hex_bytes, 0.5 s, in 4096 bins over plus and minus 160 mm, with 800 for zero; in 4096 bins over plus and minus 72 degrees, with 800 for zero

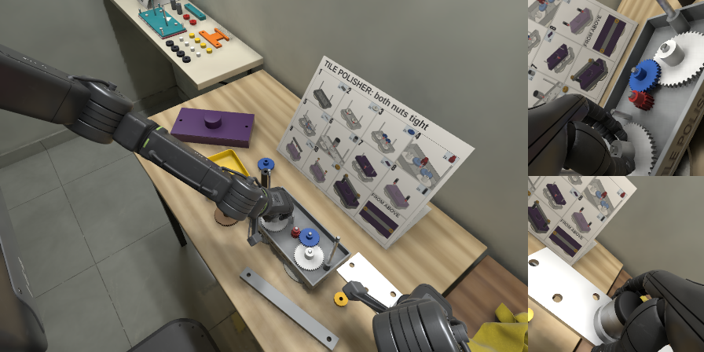R 220 527 138, -2 100 2, 80 1 60, 50, tips 13 8 105, 20 71 106, 5 71 105, -8 36 47, -18 35 42. L 32 677 406, -10 97 22, -93 -1 -37, 19, tips 13 -22 105, 19 -52 106, 5 -55 106, -9 -36 47, -18 -35 43. Base. Camera 724, 0 79 62, 100 0 0

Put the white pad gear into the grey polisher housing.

8008008008008008008FA80080080080080080080080080080080080080080080064E7F02F38038127E08BA7FF8468007F977C8018007A28018038108537FA80B842800800800
